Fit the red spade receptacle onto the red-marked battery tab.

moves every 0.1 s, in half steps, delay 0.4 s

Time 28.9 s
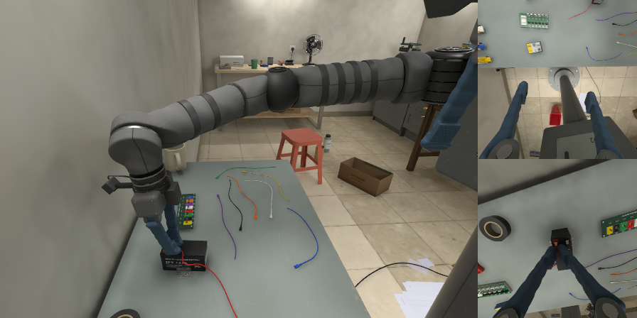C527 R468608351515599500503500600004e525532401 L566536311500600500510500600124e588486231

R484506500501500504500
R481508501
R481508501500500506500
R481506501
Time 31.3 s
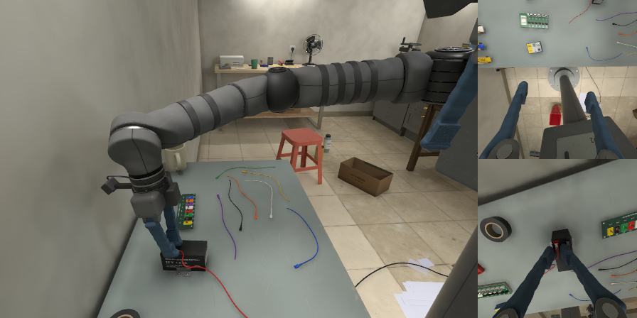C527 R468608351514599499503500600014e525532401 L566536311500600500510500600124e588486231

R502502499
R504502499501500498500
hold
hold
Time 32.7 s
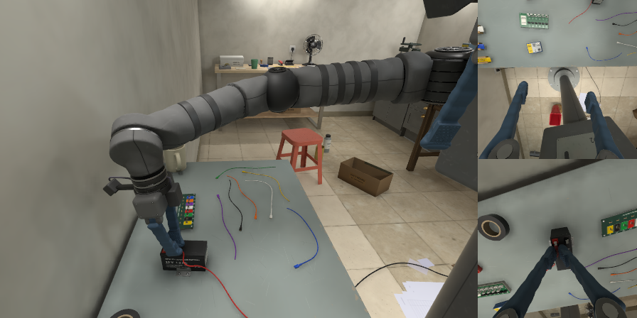C527 R469608351515599500503500600006e525532401 L566536311500600500510500600124e588486231

R494500498499500502500
R490500499
R486500498499500504500
R482500499499500504500
R478500498500502506500
R475500500
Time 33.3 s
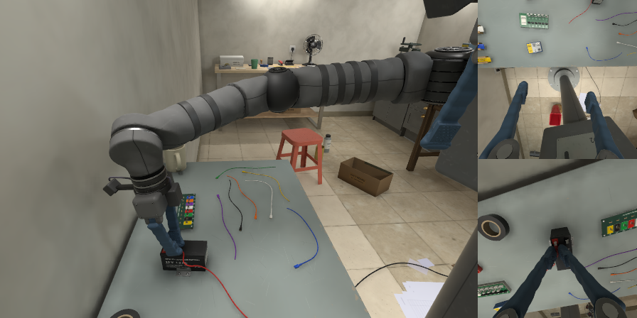C527 R469608351516599500503500600005e525532401 L566536311500600500510500600124e588486231

R473502499500500508500
hold
hold
R490502499499500504500
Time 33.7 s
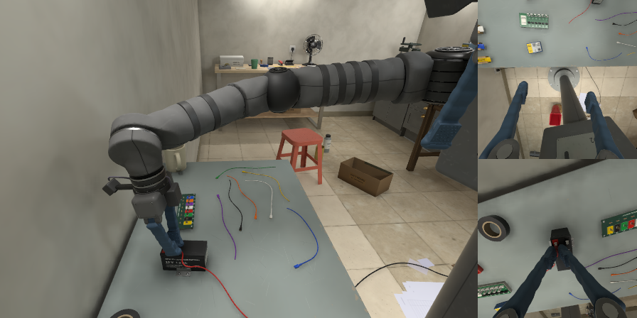C527 R468608351515599500503500600005e525532400 L566536311500600500510500600124e588486231

R496500501500498500500
R498500499
hold
hold
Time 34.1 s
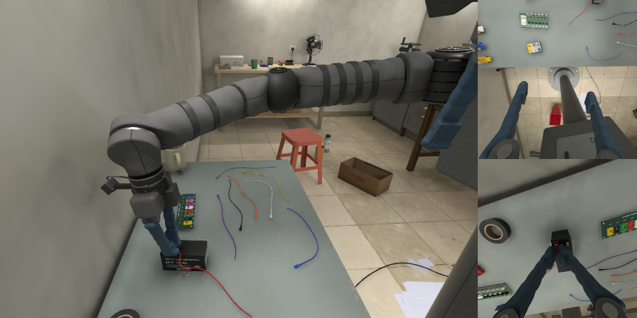C527 R467608351514599500504500600005e525532399 L567535311500600500510500600124e588486231

hold
R502500499
R504500499499500498500
R506500500
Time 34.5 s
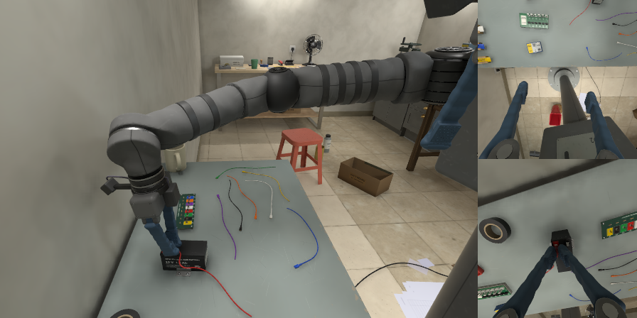C527 R467608351514599500503500600005e525532400 L566536311500600500510500600124e588486231

hold
hold
hold
R504500499500500500510
R502500501500500500507
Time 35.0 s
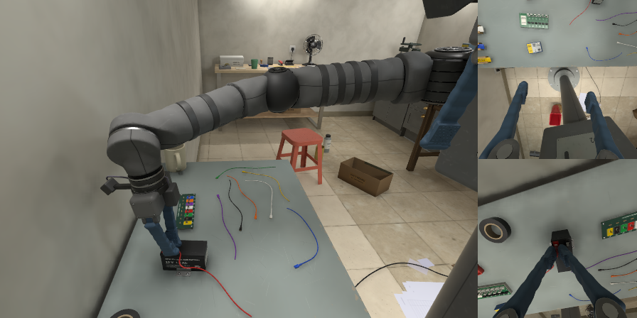C527 R467608351514599499503500600005e525532400 L566536311500600500510500600124e588486231

hold
R498498501
R498494501
R498484499
R502464501
R504446501
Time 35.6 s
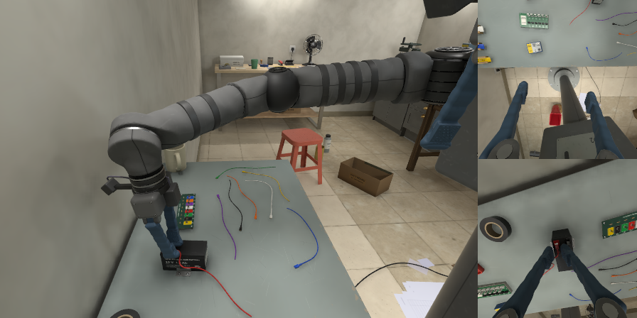C527 R468608351514599499503500600016e525532400 L566536311500600500510500600124e588486231

R510424501
R519408499
R530404498501500498500
R539406500501500496500e503454534
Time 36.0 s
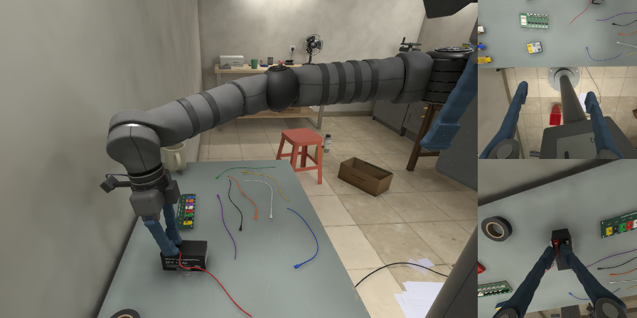C527 R467607351514599499503500600013e525531400 L566536311500600500510500600124e588486231

R546418500
R546430500
R535454499
hold
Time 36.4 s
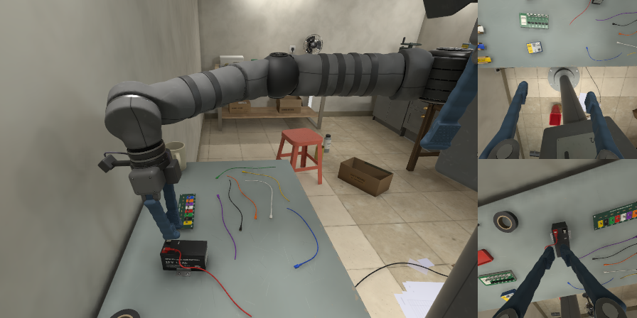C527 R470594351514599499503500600013e525524404 L566536311500600500510500600124e588486231

hold
hold
hold
hold
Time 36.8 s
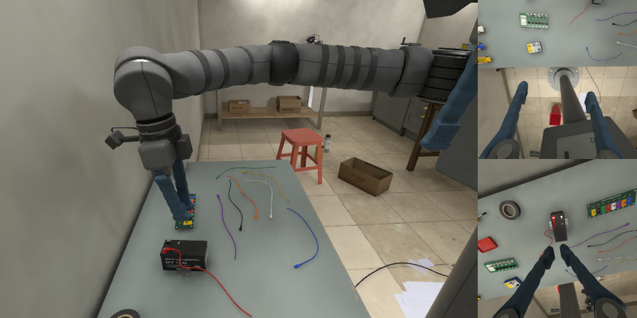C527 R476582351515599500503500600013e525518410 L566536311500600500510500600124e588486231

hold
hold
hold
hold
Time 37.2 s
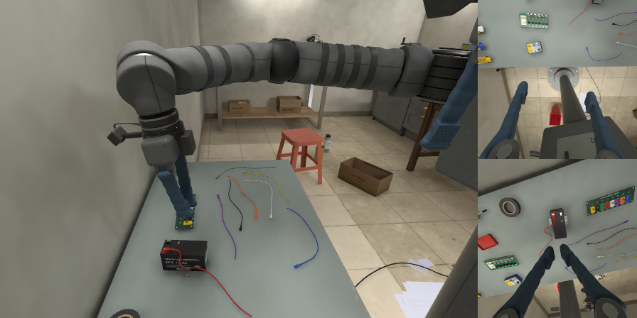C527 R477581351516599500503500600013e525517411 L566536311500600500510500600124e588486231

hold
hold
hold
hold
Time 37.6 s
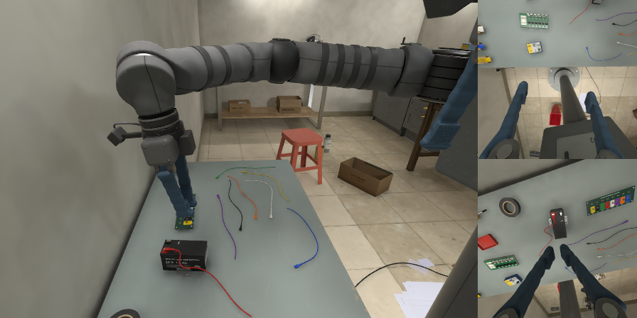C527 R477581351516599500503500600013e525517411 L566536311500600500510500600124e588486231

hold
hold
hold
hold
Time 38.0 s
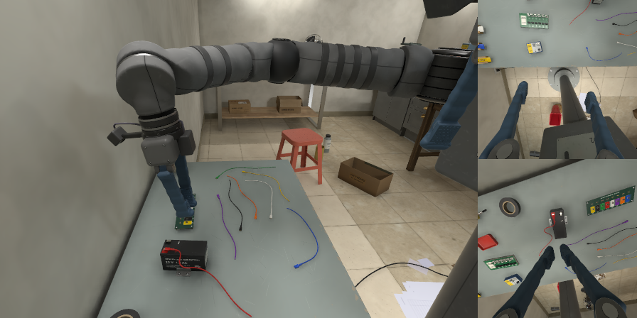C527 R477581351516599500503500600013e525517411 L566536311500600500510500600124e588486231

done
